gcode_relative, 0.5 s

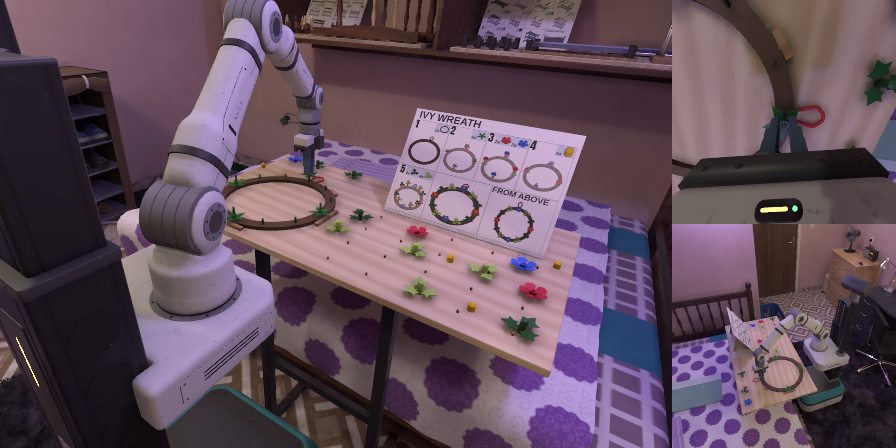R 641 165 68, 0 0 -100, 99 17 0, 13. Base. Camera -304 -523 506, 75 46 -47, 54 -84 4

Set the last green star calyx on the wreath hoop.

G91 G1 X-0.3 Y0.0 Z-20.0 A0.0 B0.0 C0.0 S6.8
